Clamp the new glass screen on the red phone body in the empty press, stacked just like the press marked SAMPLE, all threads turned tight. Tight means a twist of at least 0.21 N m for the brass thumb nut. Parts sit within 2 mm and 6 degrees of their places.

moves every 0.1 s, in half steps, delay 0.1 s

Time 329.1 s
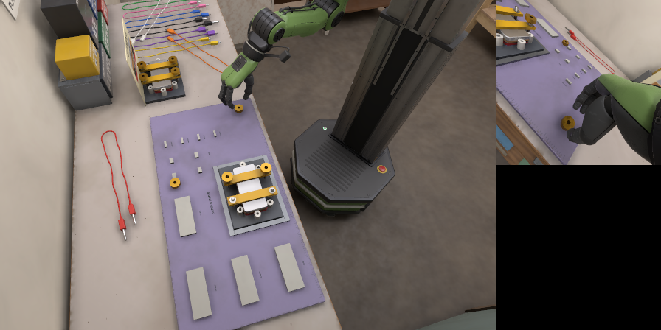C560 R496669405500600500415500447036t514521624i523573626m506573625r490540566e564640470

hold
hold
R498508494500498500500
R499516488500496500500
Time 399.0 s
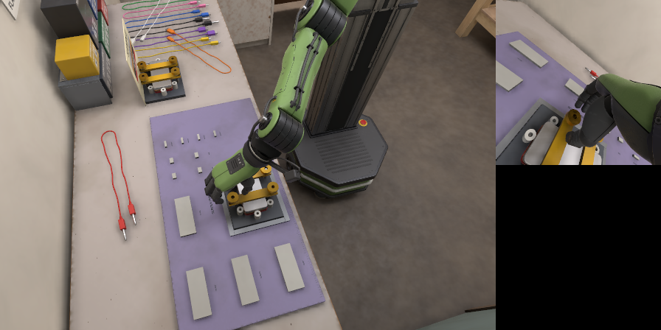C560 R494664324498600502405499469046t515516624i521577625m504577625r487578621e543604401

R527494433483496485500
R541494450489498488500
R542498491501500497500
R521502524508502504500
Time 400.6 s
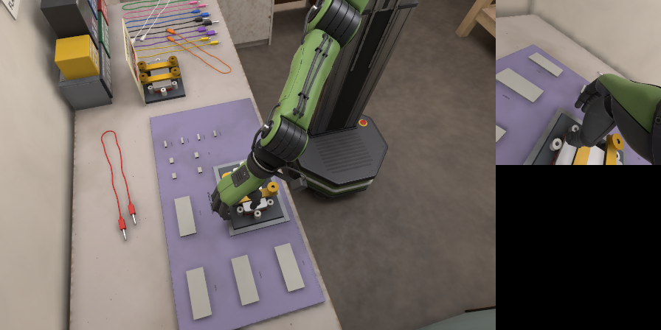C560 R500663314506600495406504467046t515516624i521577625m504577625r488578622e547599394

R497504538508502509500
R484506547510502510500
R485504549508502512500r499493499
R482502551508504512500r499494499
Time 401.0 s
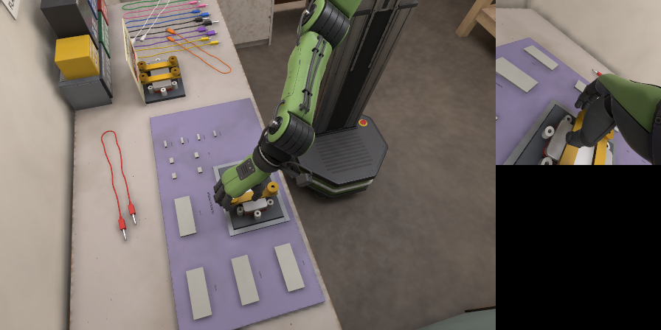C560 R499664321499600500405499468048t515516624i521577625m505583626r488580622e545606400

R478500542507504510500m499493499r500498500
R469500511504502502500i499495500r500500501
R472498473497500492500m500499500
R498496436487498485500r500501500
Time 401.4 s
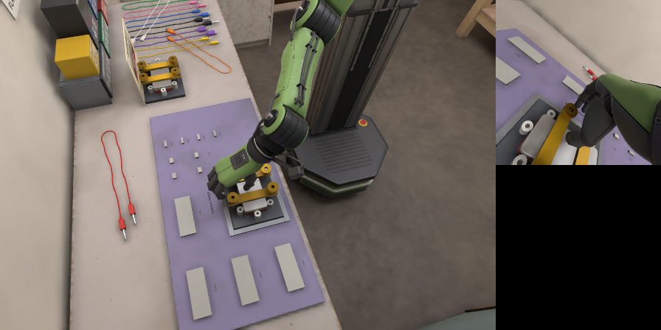C560 R494664326496600502405497469045t515516624i521577625m504576625r487577622e541608405

R530496424480496482500
R548496450488498489500m500501500
R543496492501500497500i500501500
R521502524508502504500
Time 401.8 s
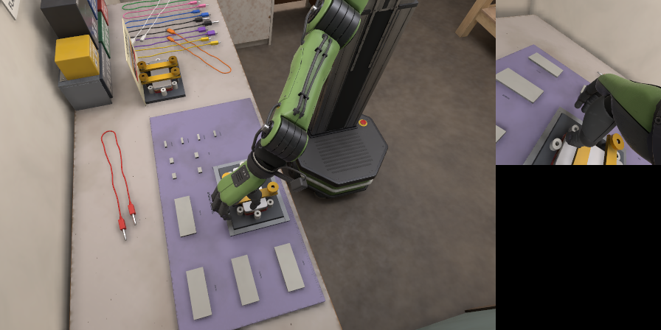C560 R500664314505600494406503467045t515516624i521577625m504577625r487578622e547599394

R496504537508502509500
R486506546510502510500
R485502549510504510500r499493499
R482500551508504512500r500494499
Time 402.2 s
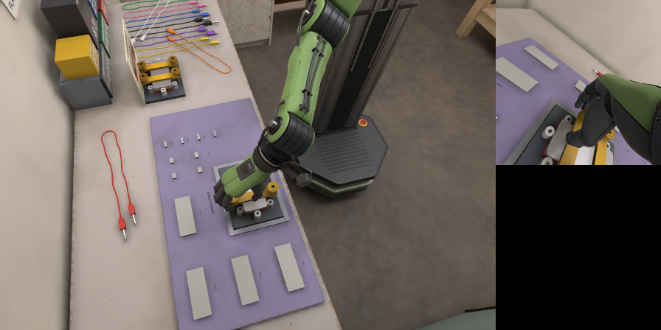C560 R499664321499600500405499467049t515516624i521578625m504583626r487580622e545606400

R478500542505504511500m500493499r500499500
R469500511502502503500i499495500
R471500479500500493500m500499500
R489500466498500489500
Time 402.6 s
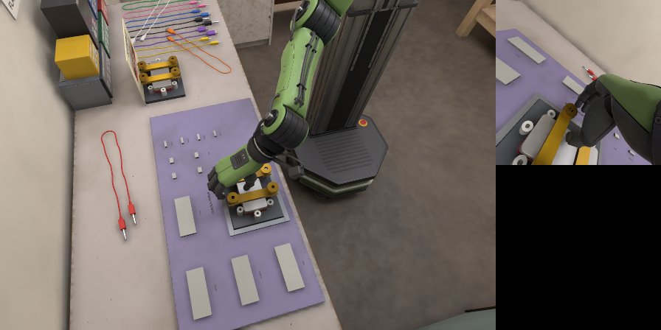C560 R494664326495600502405496469046t515516624i521578626m504577625r487577621e541608405

R514502474495500493500m500501500
R530500494497500499500
R533498513501500504500i500501500
R513498533503500508500
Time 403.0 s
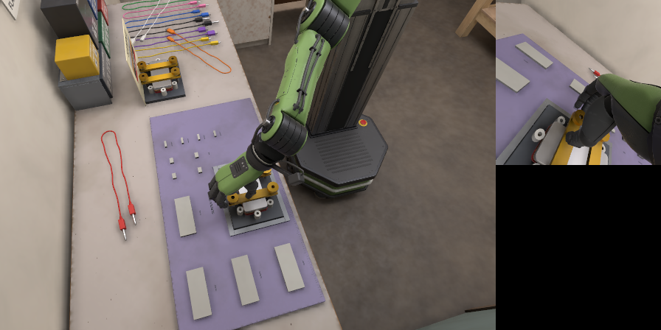C560 R497664322499600501405499469046t515516624i521577626m504578625r487577621e544604400

R486500536504502509500
R475500512502502503500i499495499m500498500
R477498484499500496500
R487498477498498494500
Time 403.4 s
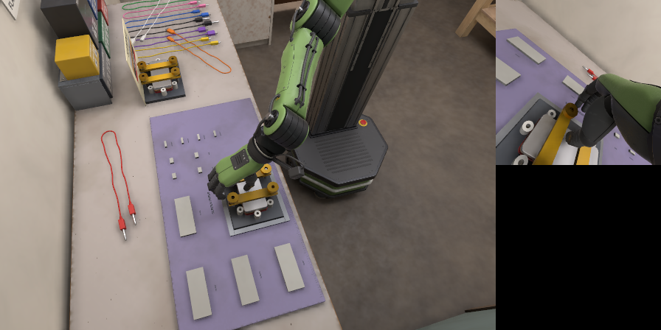C560 R494664327495600502405496469046t515516624i521577625m504577625r487577621e541608405

hold
R500500500500500500500i500501500
R499498503
hold
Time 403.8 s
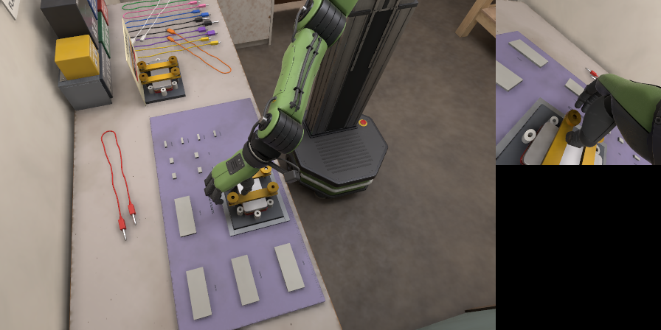C560 R493664324497600502405498469046t515516624i521577625m504577625r487577621e542605401

hold
R515498458489498491500
R531494425480496482500
R545494442
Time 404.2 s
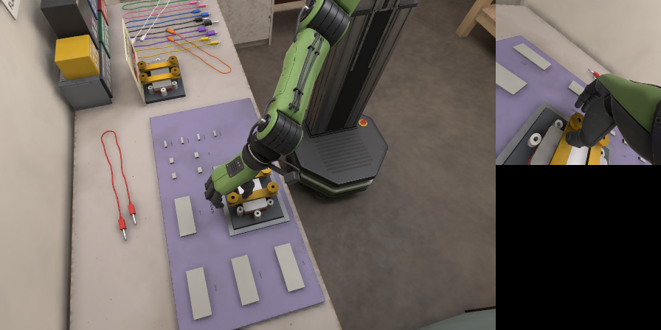C560 R495664319502600497405501468046t515516624i521578625m504577625r487577621e544603399

R544498490501500497500
R521504524508502504500
R495502539510502508500
R484506547511502509500
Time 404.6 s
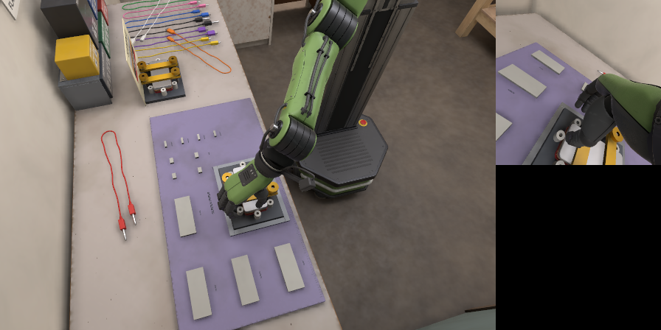C560 R502664316504600496406502467046t515516624i521578625m504577625r489583622e547603396

R483504550510504510500
R482502551508504512500r499493499
R479500544505504511500m499493499r500498500
R474500515502502503500i499496500
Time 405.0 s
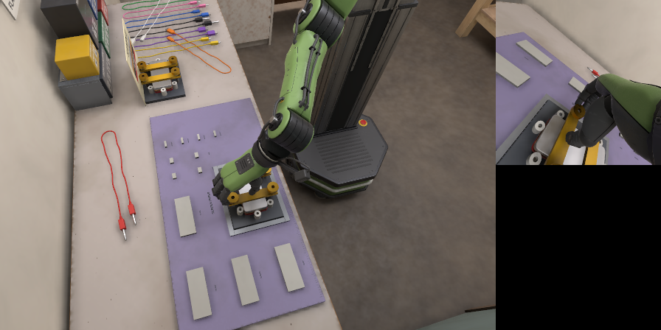C560 R497664325496600502405497468049t515516624i522582625m504579625r487577621e543608404

R476500483498500494500i499495500m500499500r500501500
R486500476m500501500r500501500
Ri500500501
Ri500501500
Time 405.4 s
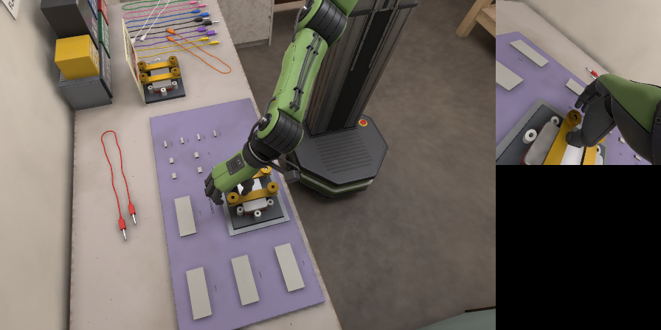C560 R494665324498600501405499469045t514516624i521577625m504577625r487577621e543604401

Rt501500500
hold
hold
R502492499500502500500
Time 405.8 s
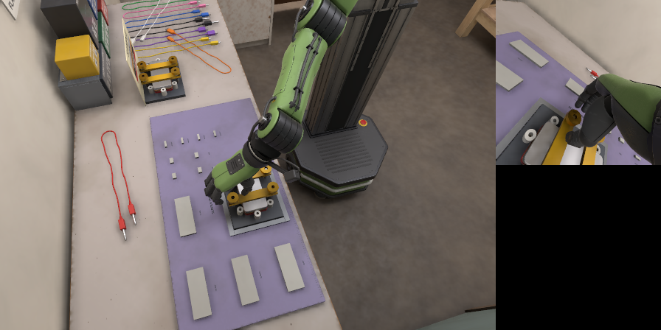C560 R493665324498600501405498469046t515516624i521578625m504578625r487578621e543605401

R506482501500504500500
R515470504501506502500
R528464510501508502500
R553470514501506502500
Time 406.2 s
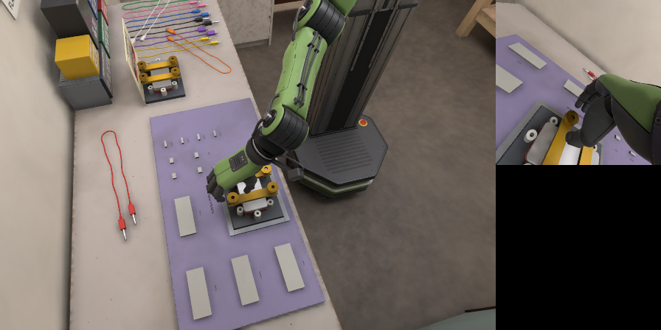C560 R496660324497600502404498472046t515516624i521578625m504578625r487578621e542605402

R578480522501502502500
R593498526500496500500
R587512525499492498500
R563528518498492497500
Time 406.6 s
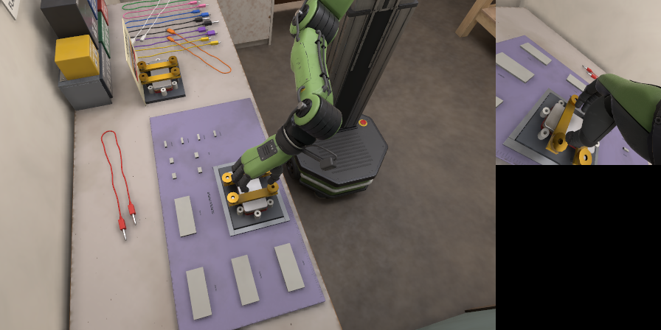C560 R511657329496600501404496472046t515516624i521578625m504578625r487578621e542612409

R534538508499494496500
R513530501
hold
hold
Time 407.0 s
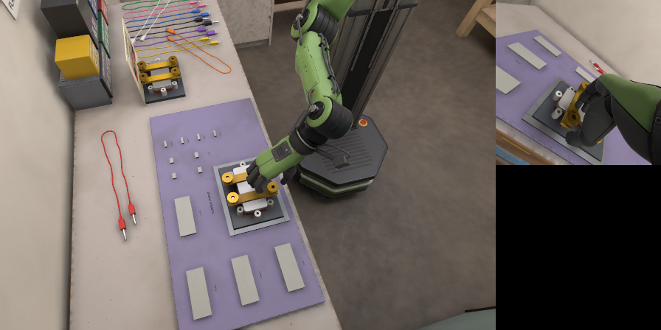C560 R517663331498600501405498469046t515516624i521578625m504578625r487578621e543617413

R502500499
hold
hold
R515500458496500491500
R530498426493498483500
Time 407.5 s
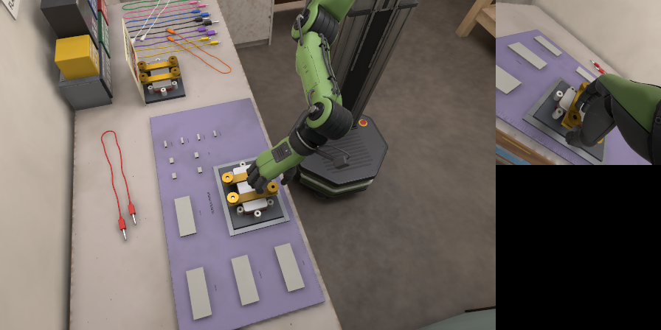C560 R518663330498600501405498469046t515516624i521578625m504578625r487578621e544617413

R542496445495498486500
R542498491
R521498527501500502500
R497500541502500506500
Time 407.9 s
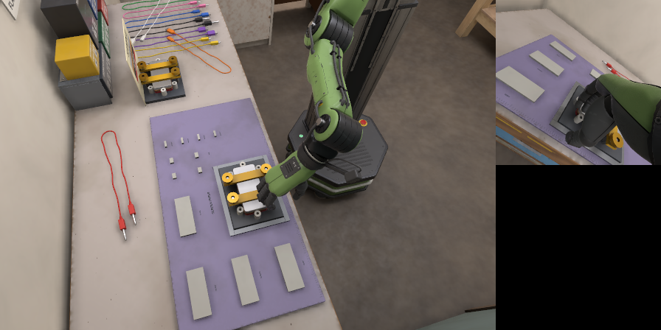C560 R525663321506600498405505468046t515516624i521578625m504578625r487578621e550615405

R484504547504502509500
R485504549504502509500
R482502551504504509500m499496500r500493499
R477500545502504511500m499493499r500498500
